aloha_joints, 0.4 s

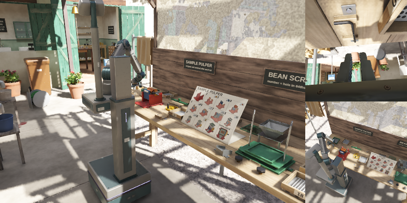R joints 47 50 -23 113 102 59 30, 413 -415 87, 75 1 -67, -1 100 0, 14. Torso joints 570. Base. Camera -1581 695 652, 78 -54 -31, -57 -82 0
[0.819, 0.871, -0.408, 1.977, 1.774, 1.025, 0.521, 0.12, 0.570, 0.000, 0.000, 0.000]

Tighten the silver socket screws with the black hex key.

[0.806, 0.911, -0.387, 1.939, 1.807, 1.006, 0.524, 0.12, 0.570, 0.000, 0.000, 0.000]
